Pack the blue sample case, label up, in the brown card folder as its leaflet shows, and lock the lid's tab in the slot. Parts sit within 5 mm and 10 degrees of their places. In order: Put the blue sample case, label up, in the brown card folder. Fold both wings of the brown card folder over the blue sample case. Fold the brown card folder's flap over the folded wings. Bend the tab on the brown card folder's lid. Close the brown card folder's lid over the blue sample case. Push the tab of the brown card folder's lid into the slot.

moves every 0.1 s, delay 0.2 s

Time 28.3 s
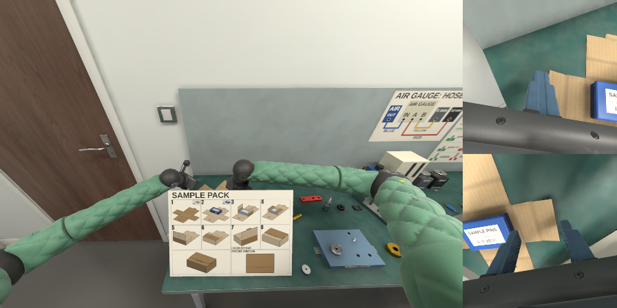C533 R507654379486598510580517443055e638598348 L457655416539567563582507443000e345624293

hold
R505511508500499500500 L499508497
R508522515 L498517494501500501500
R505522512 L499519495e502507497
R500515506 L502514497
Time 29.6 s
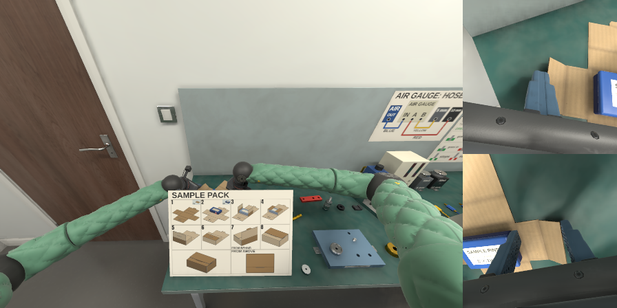C533 R507661386486599510581517443056e637601348 L459660413538567564582508443000e346627291

R487481508 L512482491498501496500
R486484509 L514485489496501494500
R485487511 L516488487
R485492512 L516491487
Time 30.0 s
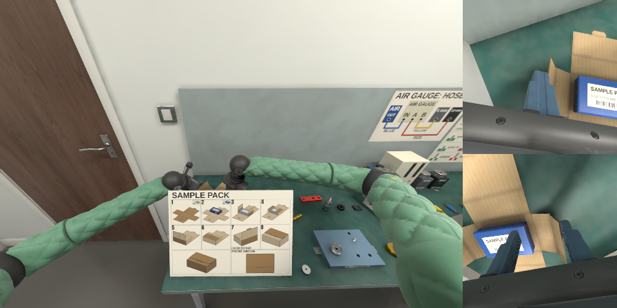C533 R503654388486599510581517443055e633598352 L463653410540567563582505443000e346626292

R487496512 L516495487e506503506
R488498512 L515498488
R489499511 L513500489
R489500510 L513501489
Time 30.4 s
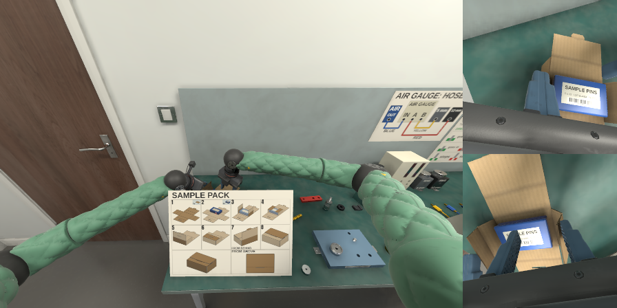C533 R497650394486599510581517443055e627597356 L469650405542567561582501442000e348626294

R490501508 L511502491
R491503506 L510503492
R492504504 L508505493
R494506503 L506506495
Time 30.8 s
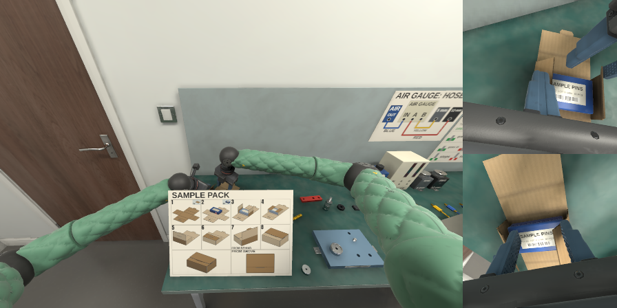C533 R493651398486599510581517443055e622598358 L475650401542567561582501442000e350629294

R496507502 L505507496
R498507501500500500500 L504507497
R499506500497498496500
R500504499495497492500
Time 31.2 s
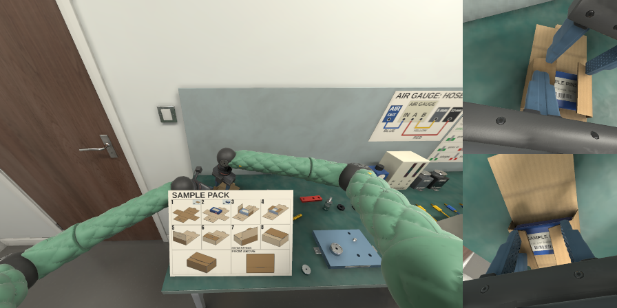C533 R490654400486599510581517443055e619599360 L477653399542567561582501442000e352631294

R499504499494497491500
R500504499494498492500
R500502499496498495500
R501500500499499498500 L500498498
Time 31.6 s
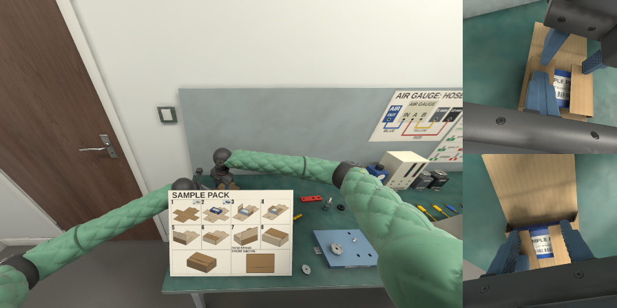C533 R489656400495600503584506445055e613598362 L478654399542567561582501442000e352632294

L497491494
R501500499501500500514 L494486490500501500500
L494487489500509499500
L495493488499519499500e481471500
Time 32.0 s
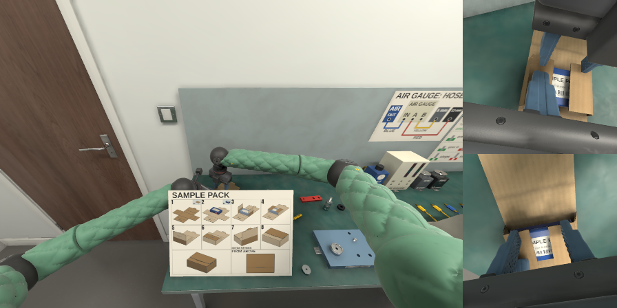C533 R489657400500600499584500446055e610598364 L477653398542567561582501442000e351631293

L496496489498527500500
R501501499 L496497489498531499500
L495498488499532499500
R501501499 L494499488499533499500
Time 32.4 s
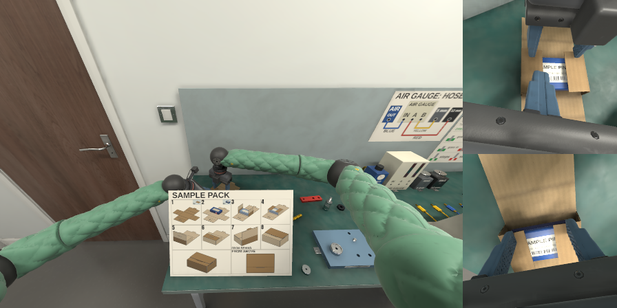C533 R489657400500600500584500446069e610598364 L475650393556568548565500424000e343621292

L494499487498533499500
L495499486498533498500
L495499486498534498500
L495500486498534499500
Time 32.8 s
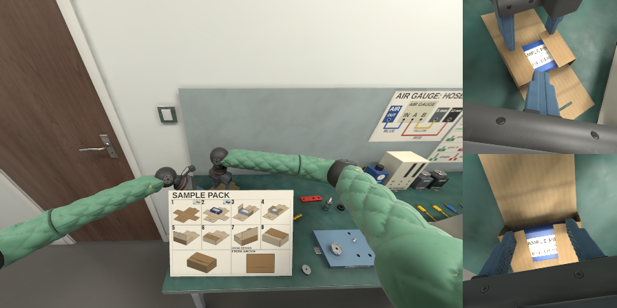C533 R489657400500600500584500446069e610598364 L472651388572567516524497403000e340612294

L495501485499532499500
L495504484499531499500
L497507483498528500500
L500509483498525500500
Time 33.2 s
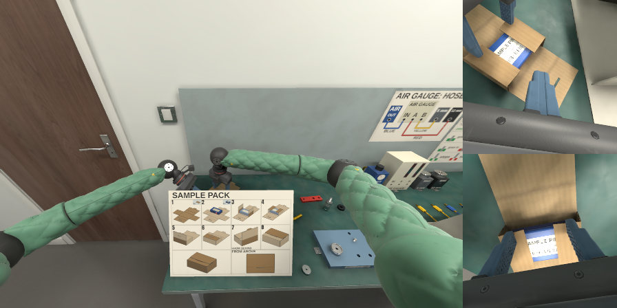C533 R489657400500600500584500446069e610598363 L469651382572566478475496403000e345614300

L500507488499516500500
L501502494500507500500
L500499498
hold
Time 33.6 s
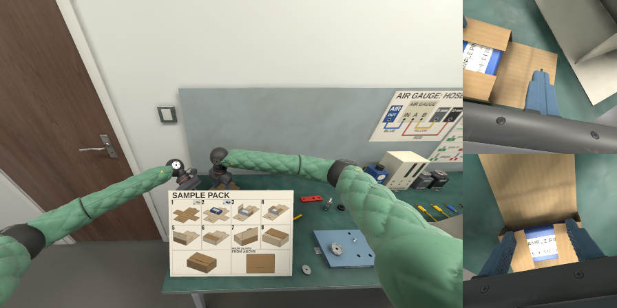C533 R489657400500600500584500446069e610598363 L468655376561564454444494418000e351616306

hold
hold
L499502490
L497506481500499501500
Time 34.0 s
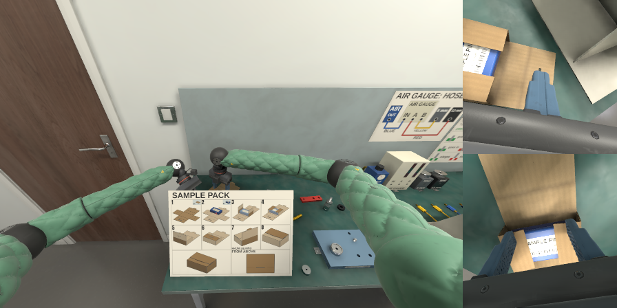C533 R489657400500600500584500446069e610598363 L468655376561564453443494418000e352616306

L494509473499498501500
L494511472
L496515479
L500516490
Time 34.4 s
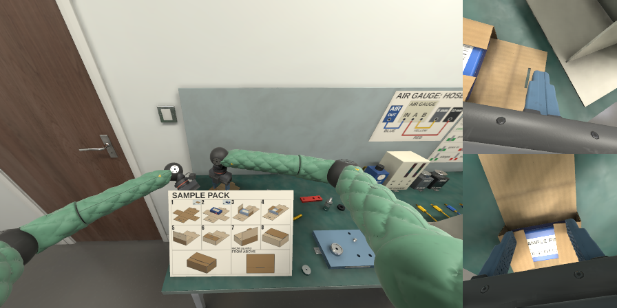C533 R489657400500600500584500446069e610598363 L467657369561564454444494418000e348616301

L501511498
L502503501
L503500503
L504500505
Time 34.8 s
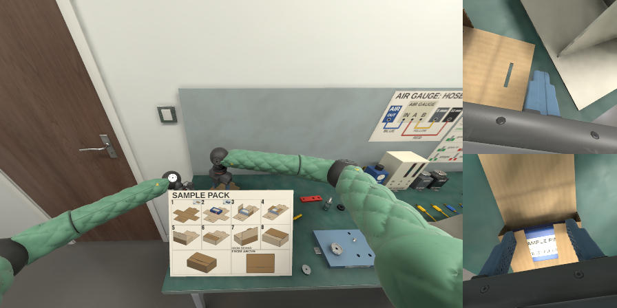C533 R489657400500600500584500446069e610598364 L466664364561564453444493418000e346619297

L504500504
L503499502
L503497501
L502493501
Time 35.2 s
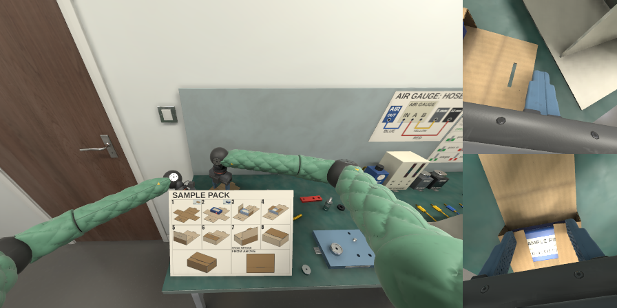C533 R489657401500600500584500446069e610598364 L466664365561564453444493418000e347619299

L503488501
L503485502
L504482503
L505480505500499500500
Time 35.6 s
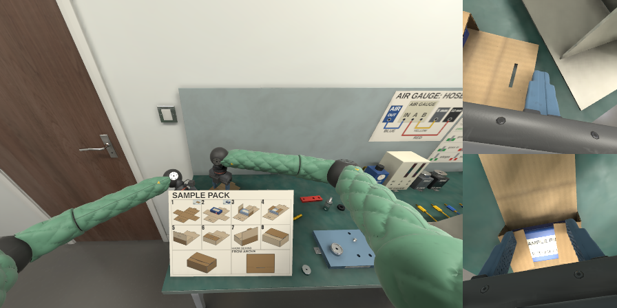C533 R489657400500600500584500446069e610598363 L467662365560564453444493418000e347619299

L506480506
L508480508e508493514
L509481510
L509483510
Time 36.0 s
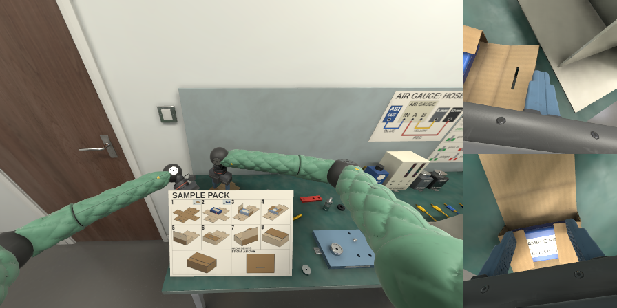C533 R489657400500600500584500446069e610598364 L468655367561564453444492417000e348616301

L505485505
L499488499501500500500
L485496493502500499500
L473506490503500498500
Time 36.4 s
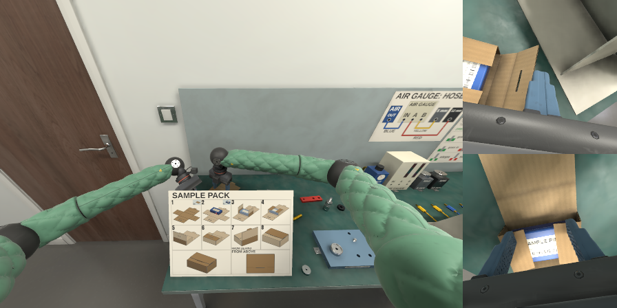C533 R489657400500600500584500446069e610598363 L470648371561564453444492417000e349613305

L471516491504500497500
L478520495504500497500
L489514498
L497504500501500500500
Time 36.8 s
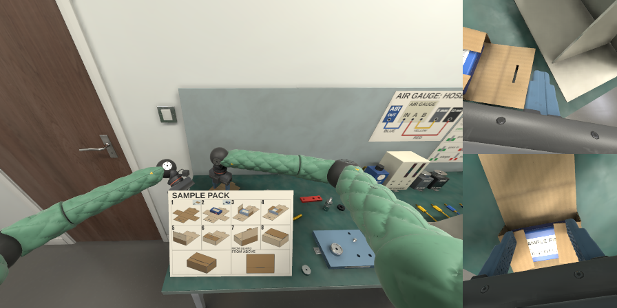C533 R489657400500600500584500446069e610598363 L461650368562565456444497417000e343613297

hold
hold
hold
hold
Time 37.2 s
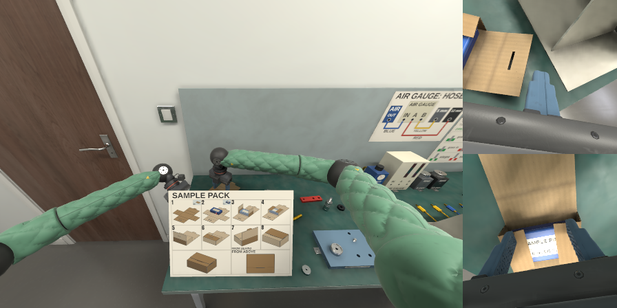C533 R489657400500600500584500446069e610598363 L458654367563565457444500417000e342615294

L502510501
L503521503
L504522503
L503515503500500500500
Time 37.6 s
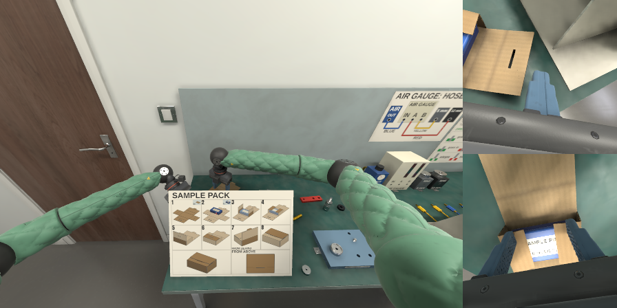C533 R489657400500600500584500446069e610598364 L459657368563565457444500417000e342615295

L504507503
L504501503
L503494502
L502489501e503496508
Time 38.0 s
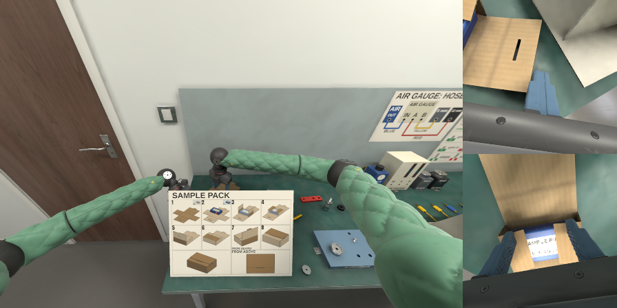C533 R489657400500600500584500446069e610598363 L460663370563564457444500417000e345619295

L503483503
L505478506
L508475509
L510475512
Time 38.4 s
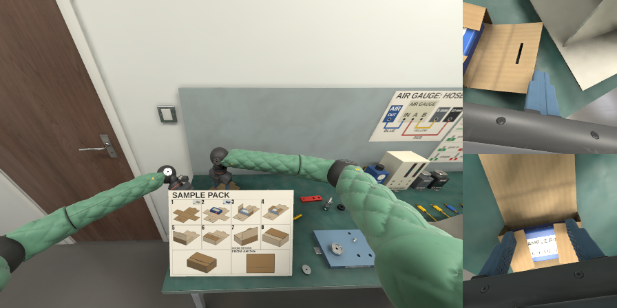C533 R489657400500600500584500446069e610598363 L461658371563564457444500417000e345616297

L512477516
L514479519
L516484521
L517489521
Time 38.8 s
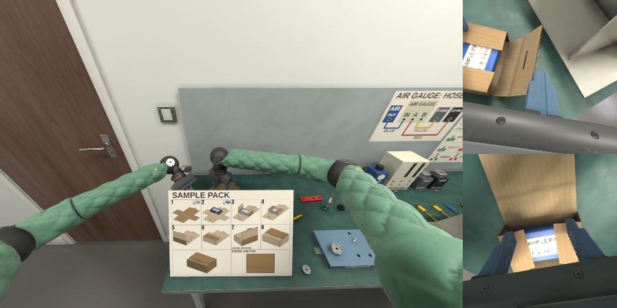C533 R489657400500600500584500446069e610598364 L464649376563564457444500417000e348614303

L515496519499500501500
L512503516497500502500
L509510511495500504500
L507513507494500505500
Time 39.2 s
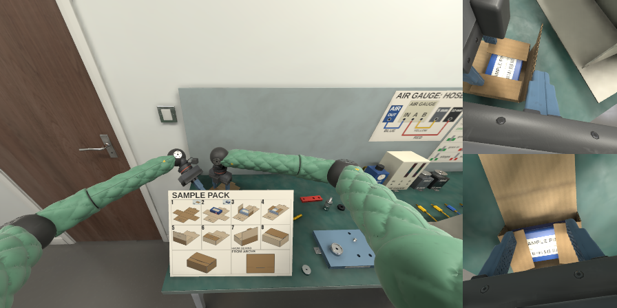C533 R489657400500600500584500446069e610598363 L471645386562564456444498417000e355613312

L505511504493500505500
L504511502493500505500
L505511502495500504500
L504507503
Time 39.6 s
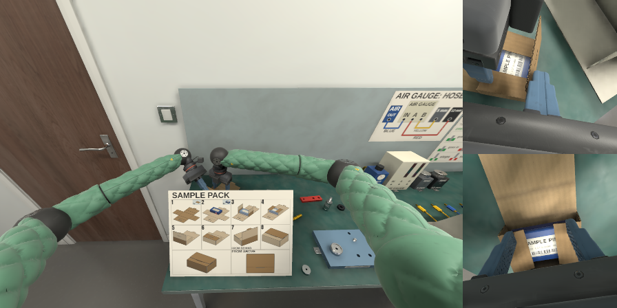C533 R489657400500600500584500446069e610598364 L473649390558563449444486418000e362613318

L503507501
L502507500
L502507499
L501506499
